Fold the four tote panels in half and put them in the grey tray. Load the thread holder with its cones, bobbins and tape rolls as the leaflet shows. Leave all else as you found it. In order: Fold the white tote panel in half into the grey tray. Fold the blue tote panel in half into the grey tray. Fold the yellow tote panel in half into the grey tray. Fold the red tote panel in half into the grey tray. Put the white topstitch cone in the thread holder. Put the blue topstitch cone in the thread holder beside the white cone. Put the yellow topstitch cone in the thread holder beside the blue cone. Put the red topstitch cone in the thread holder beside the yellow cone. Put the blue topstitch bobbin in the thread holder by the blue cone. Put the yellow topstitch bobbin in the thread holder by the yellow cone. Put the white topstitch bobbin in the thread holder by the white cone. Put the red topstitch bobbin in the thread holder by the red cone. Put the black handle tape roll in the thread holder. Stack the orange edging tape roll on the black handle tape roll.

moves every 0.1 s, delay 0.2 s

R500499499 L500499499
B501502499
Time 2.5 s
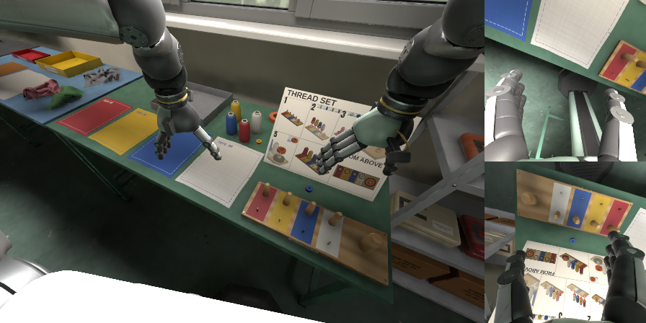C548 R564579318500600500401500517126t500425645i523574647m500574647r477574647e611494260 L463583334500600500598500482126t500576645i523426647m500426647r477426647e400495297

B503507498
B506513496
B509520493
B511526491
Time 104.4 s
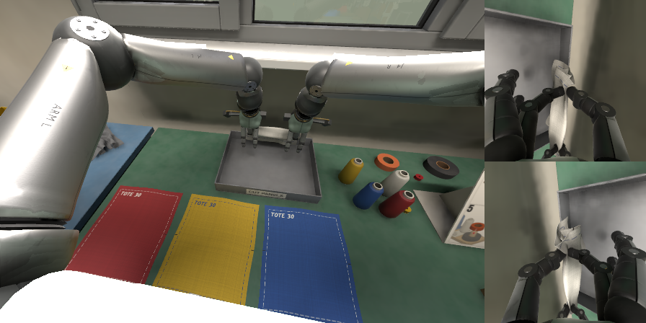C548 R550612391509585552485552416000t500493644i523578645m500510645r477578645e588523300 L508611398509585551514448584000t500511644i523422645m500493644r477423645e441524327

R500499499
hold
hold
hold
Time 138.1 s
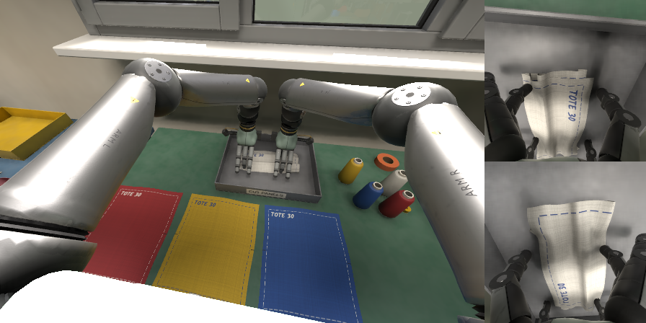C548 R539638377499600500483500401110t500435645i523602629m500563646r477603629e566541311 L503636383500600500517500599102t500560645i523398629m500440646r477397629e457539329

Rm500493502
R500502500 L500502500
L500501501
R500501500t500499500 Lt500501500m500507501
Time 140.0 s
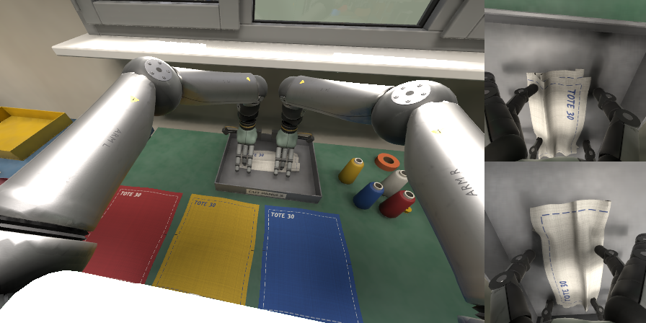C548 R540635378500600500484500401091t500444645i523602629m500553647r477603629e565539310 L503634383500600500517500599083t500553645i523398629m500451647r477397629e457537328

R502492497t500506500m500488500 L499493498t500494500m500512500
R503494496t500507500m500489500 L500494497501500500500t500494500m500505500
R505494495t500508500m500495500 L500495495t500493500m500505500
R507494494t500509500m500495500 L499495492t500492500
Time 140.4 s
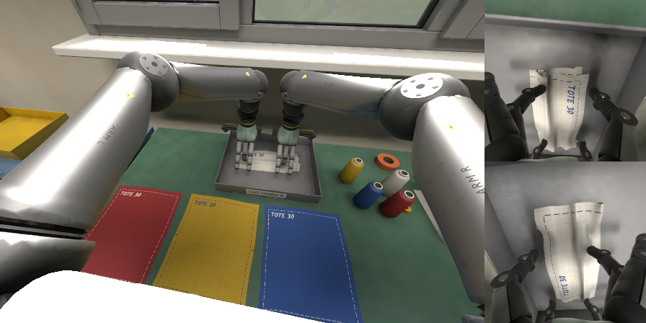C548 R540632377500600501484501401071t500451645i523602629m500539647r477603629e567537309 L503631383500600501517499599064t500546645i523398629m500463647r477397629e456535328

R508496493t500509500 L499496490t500501500m500501500
R508497493t500504500 L500497490t500495499i500502502m500511498r500502502
R507500493t500505500 L500501491499500500500t500499500i500500499m500501500r500500501
R506504493t500501500m500498500 L500504492t500495500i500500499
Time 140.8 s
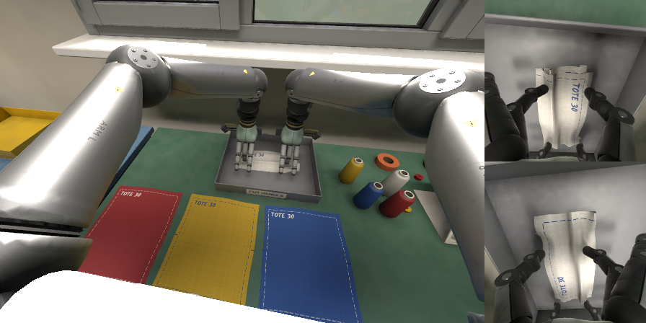C548 R544630375500600501484501401058t500460645i523602629m500535647r477603629e572535308 L503630380500600501517499599057t500541645i523398629m500466646r477397629e453533328

R503507495t500506499i500498502m500491498r500497503 L500506494i500499499m500501500
R501508498t500502500i500500499m500500499r500499500 L500506497t500496500m500498500
R500508498t500503500i500499500m500497500r500499501 L500507499t500498500r500499499
R500507498t500501500i500500499m500505501r500500499 L499506499
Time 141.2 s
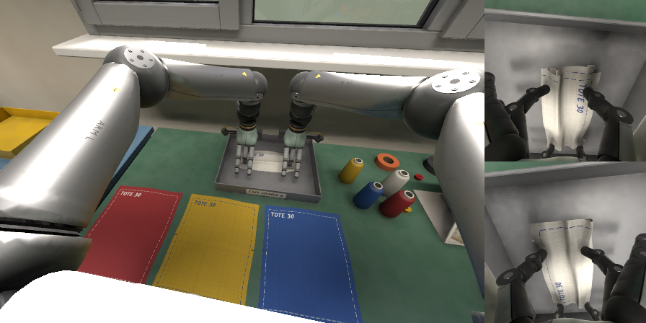C548 R545633374500600501484501401049t500463645i523602630m500530646r477602629e574536308 L503632378500600500517500599051t500537645i523397629m500469646r477398630e452534329

R500506498i500504496m500503501r500503497 L499505499
R500504499i500504496 L500503498
L500501498
Ri500504496
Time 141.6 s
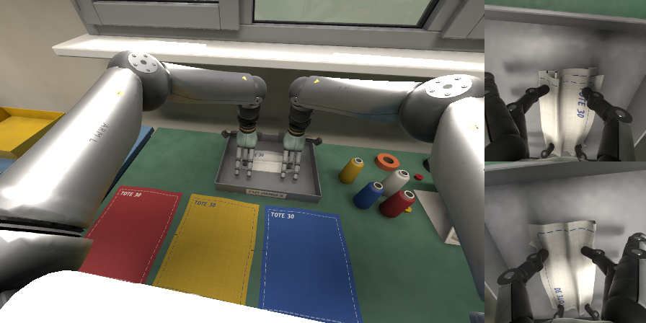C548 R545636373500600500484501401052t500464645i523599632m500534647r477600632e574538308 L503635378500600500517500599052t500536645i523397629m500467646r477399630e452536329

Ri500504496
Ri500504496r500504496
L500500499
R500501498 L500501499
R500502498 L499502499
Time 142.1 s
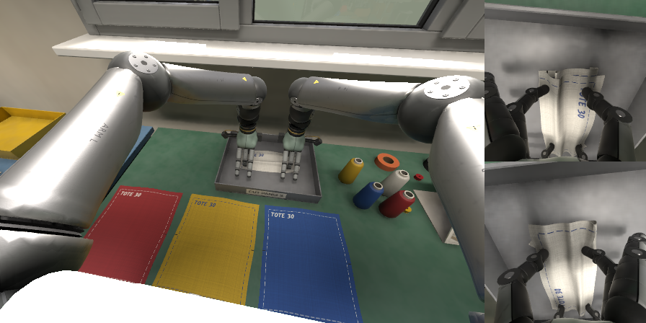C548 R545636374500600501484501401052t500464645i523598633m500534647r477600631e574538308 L503635378500600500517500599052t500536645i523397629m500467646r477399630e453536329

R500503499i500504496 L499503499
R500503499 L500503498
R499503498 L500503498
Lm500499501
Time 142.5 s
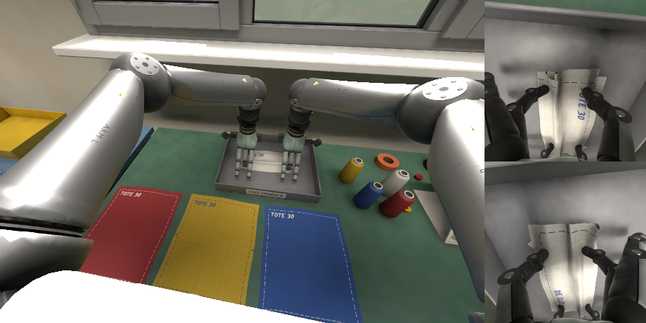C548 R545637374500600501484501401053t500464645i523598633m500534646r477600631e574538309 L503636378500600500517500599052t500536645i523397629m500467646r477399630e453537329

R500503499i500504496 Lt500499500
hold
R500503499500500500500
Rt500500501m500501501 Lm500498501
Ri500504496
